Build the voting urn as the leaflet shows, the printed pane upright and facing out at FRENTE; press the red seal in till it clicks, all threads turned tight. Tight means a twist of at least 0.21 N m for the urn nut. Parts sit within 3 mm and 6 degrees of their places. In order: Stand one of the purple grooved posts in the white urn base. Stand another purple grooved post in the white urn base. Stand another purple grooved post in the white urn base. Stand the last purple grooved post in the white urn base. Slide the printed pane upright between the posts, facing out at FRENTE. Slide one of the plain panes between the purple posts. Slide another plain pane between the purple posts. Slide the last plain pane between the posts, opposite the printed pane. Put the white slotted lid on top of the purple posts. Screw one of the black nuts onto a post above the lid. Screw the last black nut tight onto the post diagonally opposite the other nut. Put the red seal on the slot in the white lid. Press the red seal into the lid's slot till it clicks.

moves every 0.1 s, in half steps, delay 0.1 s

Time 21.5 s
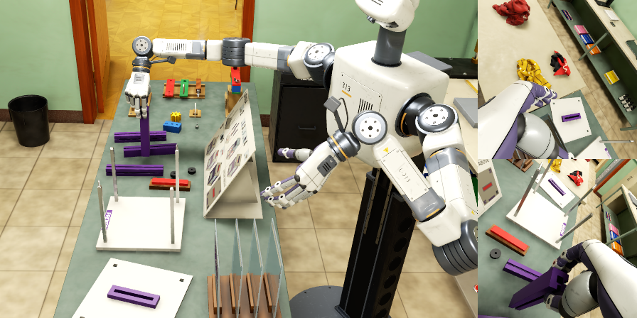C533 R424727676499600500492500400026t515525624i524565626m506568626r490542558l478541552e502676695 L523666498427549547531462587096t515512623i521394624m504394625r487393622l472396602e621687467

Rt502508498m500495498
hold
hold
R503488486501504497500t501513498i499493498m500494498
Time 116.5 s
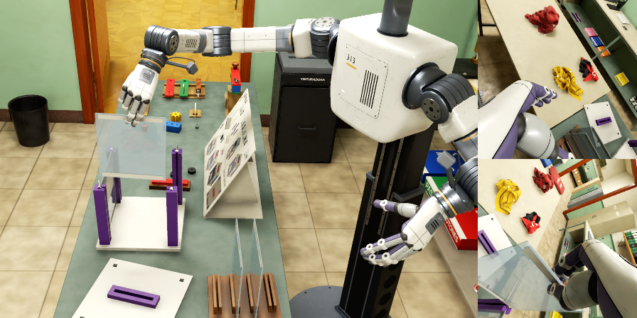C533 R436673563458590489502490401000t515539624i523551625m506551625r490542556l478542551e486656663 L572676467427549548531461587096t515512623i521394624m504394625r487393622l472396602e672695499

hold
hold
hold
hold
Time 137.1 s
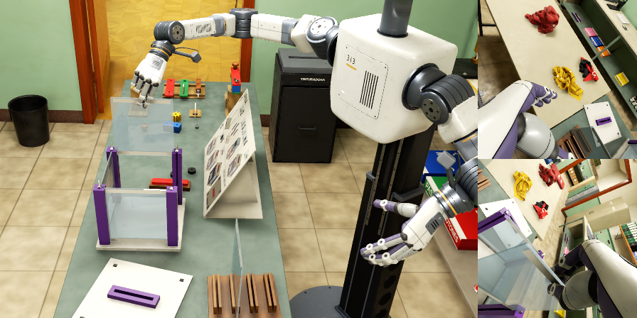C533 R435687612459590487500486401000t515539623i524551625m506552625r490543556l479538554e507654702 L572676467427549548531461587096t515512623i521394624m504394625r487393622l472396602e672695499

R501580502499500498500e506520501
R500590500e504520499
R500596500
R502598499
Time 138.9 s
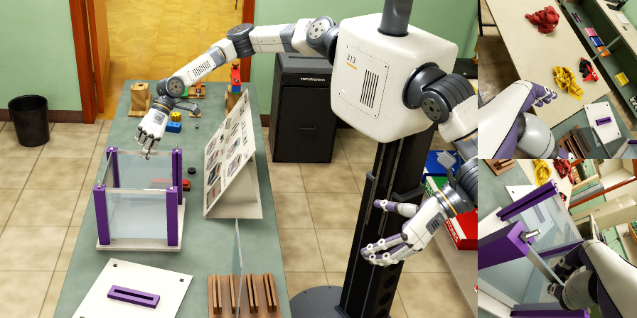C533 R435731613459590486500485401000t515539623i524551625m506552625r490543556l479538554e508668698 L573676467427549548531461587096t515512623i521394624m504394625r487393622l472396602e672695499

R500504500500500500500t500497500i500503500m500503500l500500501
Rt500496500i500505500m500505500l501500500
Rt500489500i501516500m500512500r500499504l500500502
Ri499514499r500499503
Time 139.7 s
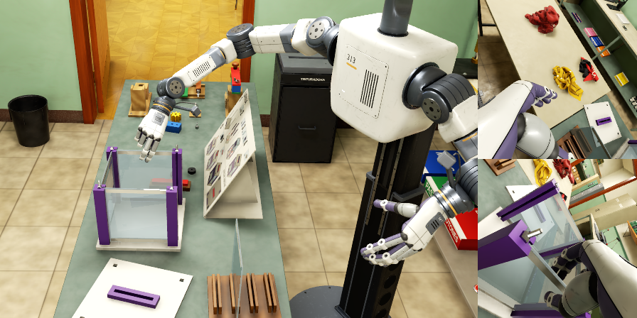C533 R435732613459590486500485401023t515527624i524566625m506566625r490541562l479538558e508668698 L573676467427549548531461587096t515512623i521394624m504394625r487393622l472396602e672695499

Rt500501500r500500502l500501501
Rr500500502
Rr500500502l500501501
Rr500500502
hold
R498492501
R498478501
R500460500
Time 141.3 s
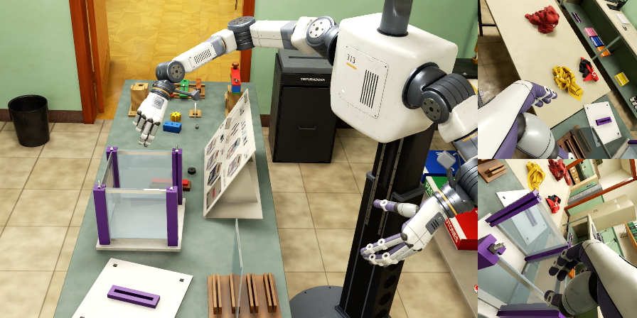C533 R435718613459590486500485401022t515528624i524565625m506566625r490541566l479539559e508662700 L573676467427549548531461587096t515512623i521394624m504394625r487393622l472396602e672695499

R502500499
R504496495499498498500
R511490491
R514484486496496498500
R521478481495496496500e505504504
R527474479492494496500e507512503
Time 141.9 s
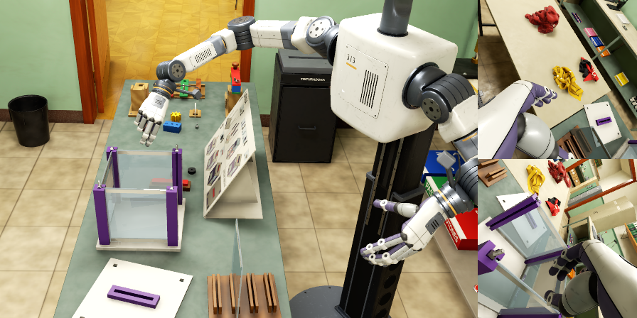C533 R437716611460590485501484401022t515528624i524565625m506566625r490541566l479539559e508662700 L572676467427549548531461587096t515512623i521394624m504394625r487393622l472396602e672695499

R532468479492494496500e512522504
R534462479492494496500e512520504
R537458480494494494500e513520506
R540454485494492494500e513518506
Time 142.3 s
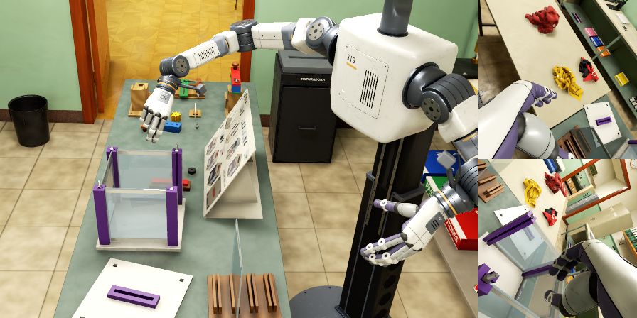C533 R442710607463591479504479402022t515528624i524565625m506566625r490541566l479539559e510665701 L573676467427549548531461587096t515512623i521394624m504394625r487393622l472396602e672695499

R540452492492494496500e520524508
R540448499493494497500e522520512
R540448507496496498500e522518512
R541446514e525520512
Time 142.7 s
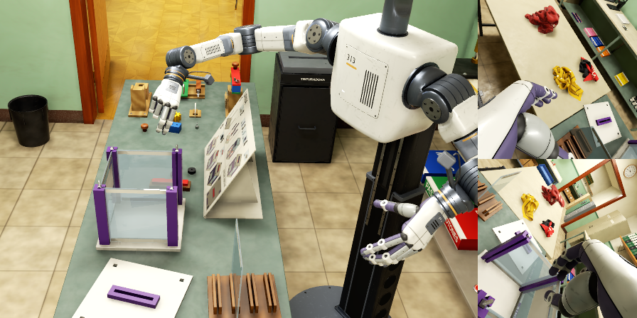C533 R450701605467591473508475404022t515528624i524565625m506566625r490541566l479539559e514669703 L573676467427549548531461587096t515512623i521394624m504394625r487393622l472396602e672695499

R541450521e529522514
R539452527500500500500e532522515
R537454533501500502500e531514518
R534456537502502503500e531510518
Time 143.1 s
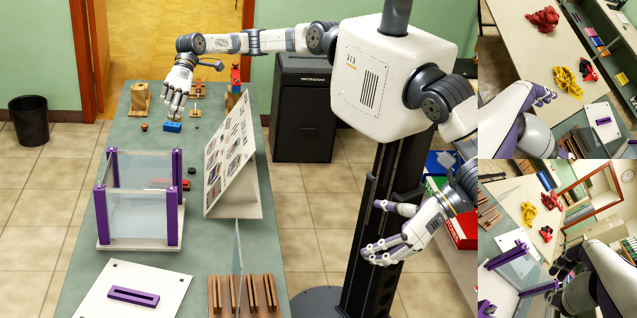C533 R457692608467590472509474404022t515528624i524565625m506566625r490541566l479539559e519672706 L573676467427549548531461587096t515512623i521394624m504394625r487393622l472396602e672695499

R532458541505504504500e531508518
R531462542508506504500e531506518
R529468543508508504500e530504516
R527472540508508504500e528502517
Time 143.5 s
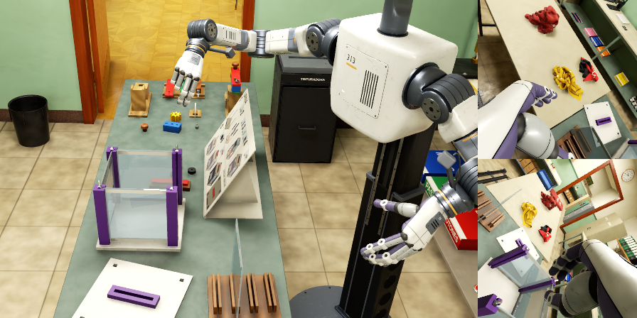C533 R465683616464590476507477403022t515528624i524565625m506566625r490541566l479539559e525674709 L573676467427549548531461587096t515512623i521394624m504394625r487393622l472396602e672695499

R523476538508506504500e524500515
R521480534507506503500e522498512
R517484529507506503500e519498511
R514488524507506503500e516496509
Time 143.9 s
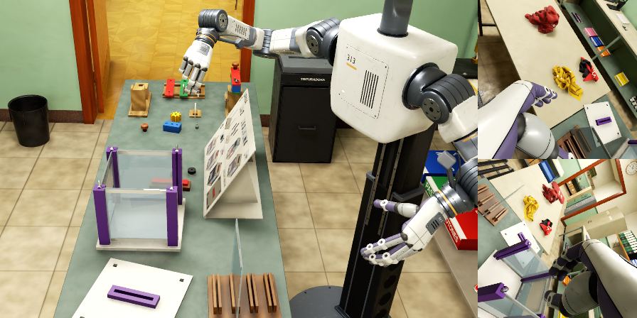C533 R469678623461590481504481402022t515528624i524565625m506566625r490541566l479539559e531675712 L573676467427549548531461587096t515512623i521394624m504394625r487393622l472396602e672695499

R509490518e510496508
R508494512503502501500
hold
hold
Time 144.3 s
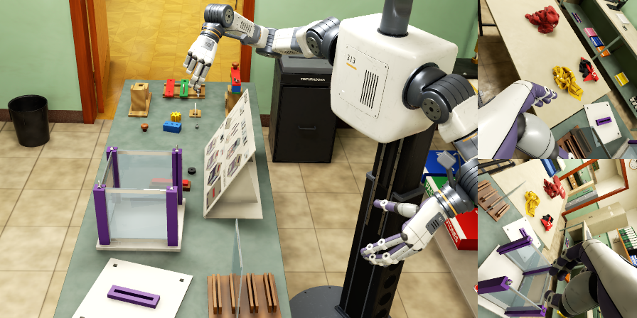C533 R471676628459590485501484401022t515528624i524565625m506566625r490541566l479539559e533675714 L573676467427549548531461587096t515512623i521394624m504394625r487393622l472396602e672695499

hold
hold
Lr500504501
Li501500500m501500500r500524499l501512505
Li502500500m502500500r501558481l505543504
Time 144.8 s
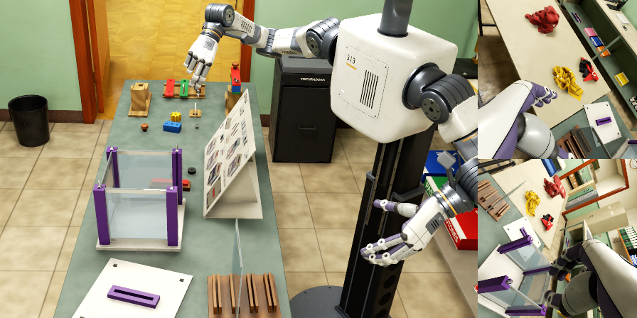C533 R472676628459590486500485401022t515528624i524565625m506566625r490541566l479539559e533675714 L573676467427549548531461587096t515512623i521394624m504394625r487396622l472396602e672695499

Lr502560455l507563481
Li502500500r502539450l505551457
Ll503524457
Lr501501488l501503476
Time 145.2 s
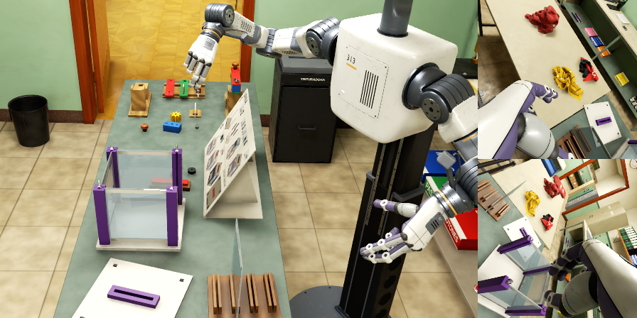C533 R471676628459590486500485401022t515528624i524565625m506566625r490541566l479539559e533675714 L573676467427549548531461587096t515512623i523395624m506394625r489460576l478462576e672695499

Ll500499491
L495502503498502501500t500492501i500511501m500508500r501500495l500499495
L483512511494508502500t500488501i500515501m500512500r500500496
L465524523488518501500t500486501i500513500m500512500
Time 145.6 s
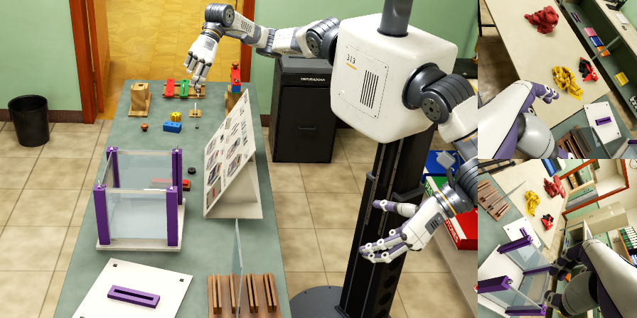C533 R472676628459590486500485401022t515528624i524565625m506566625r490541566l479539559e533675714 L572676467427549548532462587094t515508624i524401626m506398625r490460568l478461560e672695499

L442538539481528501500t500488500i500511500m500512500
L425548550476538499500t500487500i500512500m500512500
L415556557471542500500t500487500i500513500m500512500
L409560561469546501500t500487500i500512500m500512500
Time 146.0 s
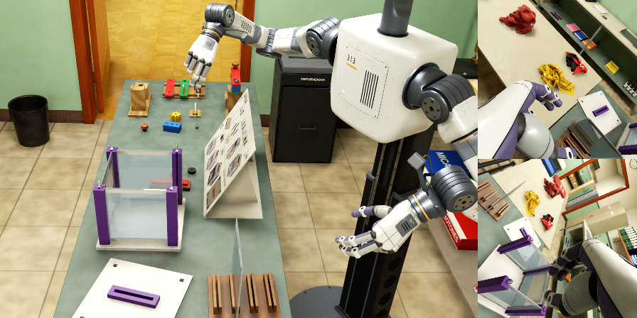C533 R472676628459590486500485401022t515528624i524565625m506566625r490541566l479539559e533675714 L561684475438556555549473583061t515492624i524417625m506414625r490460567l478461559e670695497

L408562564468546502500t500489500i500512500m501512500
L408562564468548502500t500491500i500512500m501512500
L406562565469548501500t500491500i500505500m500512500
L405562566469548501500t500492500i500504500m500505500
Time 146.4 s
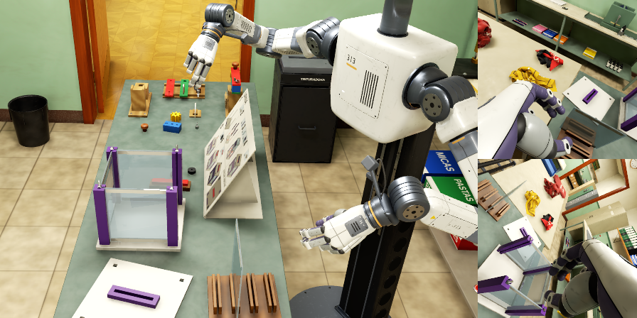C533 R472676628459590486500485401022t515528624i524565625m506566625r490541566l479539559e533675714 L544696488455567559573489567033t515479624i524432626m507428625r490460567l478461559e661695490

L405562566468546502500t500497500m500504500e399532493
R498500501 L406562565468546502500t500499500i500501500m500501500e393534502
L407562567469546501500t501491497i499506498m500507498r500499498l501500499
L407560567469546501500t500497499i500502499m500502499r500500499l501500500
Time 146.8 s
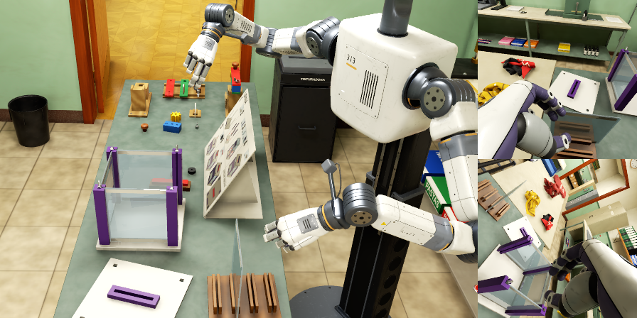C533 R471676628459590486500485401022t515528624i524565625m506566625r490541566l479539559e533674714 L529707498471578556589500546025t515474624i524434626m507434625r490460567l478461559e642700487

L412556566469544501500t501490497i499505498m500505498r500500498l500500499
L422550557472540502500t501486496i499507499m499506498r500500497l500500497
L442538543479530502500t501485496l501500497
L461526528487520502500t499508503i501495502m500495502r500500502l500500502
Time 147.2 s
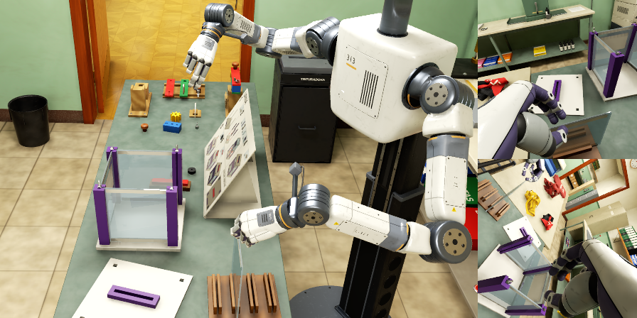C533 R471676628459590486500485401022t515528624i524565625m506566625r490541566l479539559e533675714 L511720511487589544599507514004t516460621i523442624m506441623r490460564l479461557e622703489

L483512514r500500502l500500503
Lr500500502
Lr500500501
hold
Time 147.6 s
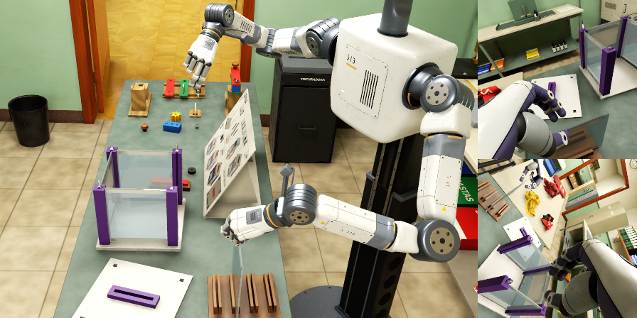C533 R471676628459590486500485401022t515528624i524565625m506566625r490541566l479539559e533675714 L508722514490590541599508508020t515470624i524435626m506435625r490460565l479461559e616703490

L500500500
L500510500
L500522500
L500536500
L500542500
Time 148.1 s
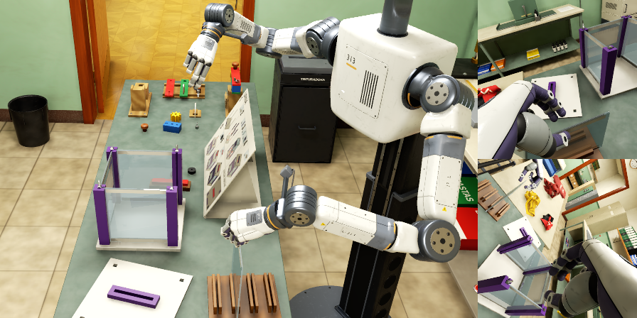C533 R471676628459590486500485401022t515528624i524565625m506566625r490541566l479539559e533675714 L508724514489590541599508508022t515471625i524435626m506435625r490460566l479461559e616704491

L501542497
L499534498
L500522500
L501510502
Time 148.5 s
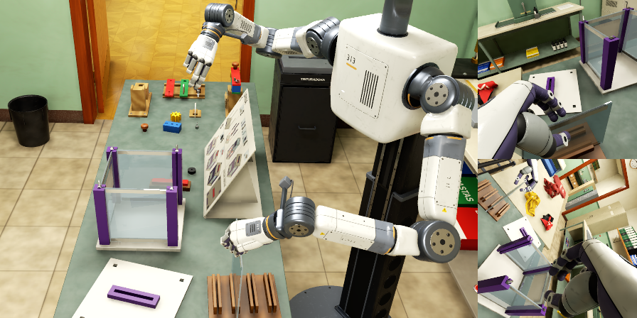C533 R471676628459590486500485401022t515528624i524565625m506566625r490541566l479539559e533675714 L508732513489590542599508508022t515471625i524435626m506435625r490460566l479461559e618706493

hold
L500500500
hold
Lt500494500i500506500m500505500
hold
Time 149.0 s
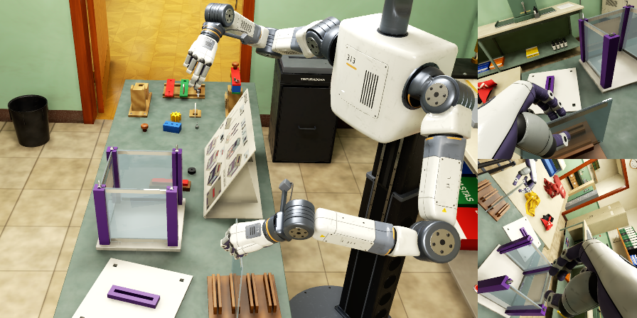C533 R471676628459590486500485401022t515528624i524565625m506566625r490541566l479539559e533675714 L508733514489590542599508508021t515471625i524435626m506435625r490460566l479461559e618706493

Lt500494500i500506500m500505500
Lt500495500i500506500m500505500
Lt500495500i500506500m500505500
Lt500495500i500506500m500505500
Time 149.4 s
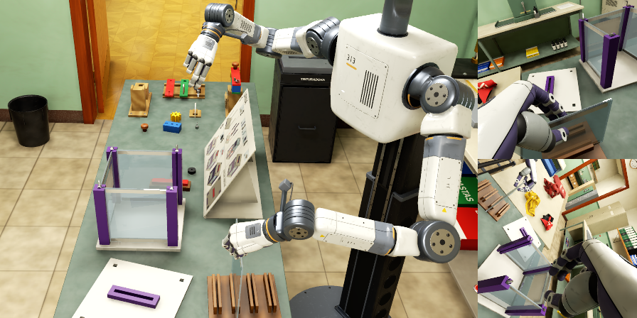C533 R471676628459590486500485401022t515528624i524565625m506566625r490541566l479539559e533675714 L508733514489590542599508508007t515464625i524443626m506441625r490460566l479461559e618706493

Lt500495500i500506500m500505500
Lt500500499i499502500m500505500
Lt500494498i499505498m500502499
Lt503473488i496514493m499510493r500500498l500500498
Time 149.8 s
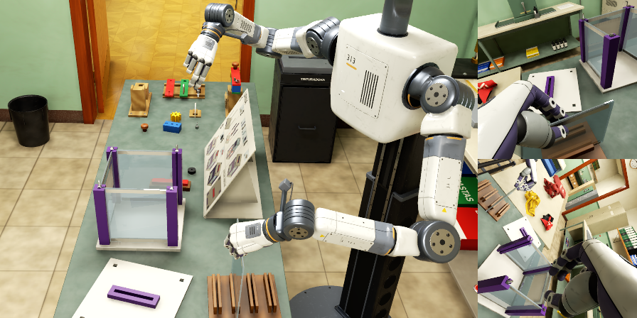C533 R471676628459590486500485401022t515528624i524565625m506566625r490541566l479539559e533675714 L508733514489590542599508508002t515463625i524446627m506446626r490460566l479461559e618706493

Lt506456474i494523488m498518487r500500497l501500497
Lt509449464i492527484m498522484
Lt508451465i492527485m498522485r500500497l501499497
Lr500500497
Ll501499498
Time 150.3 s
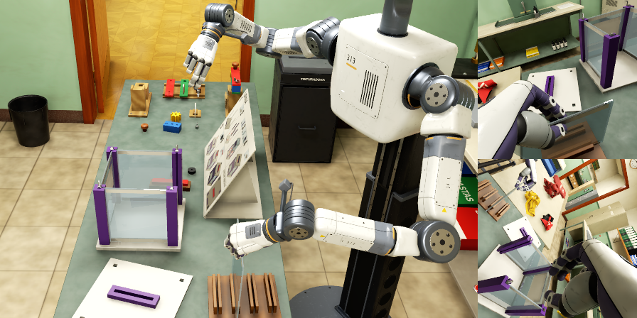C533 R471676628459590486500485401022t515528624i524565625m506566625r490541566l479539559e533675714 L508733514489590542599508508000t515459624i524447626m506447624r490460563l479461556e618706493

Lr500500497l500500498
hold
Lr500499497l500500498
L500486500
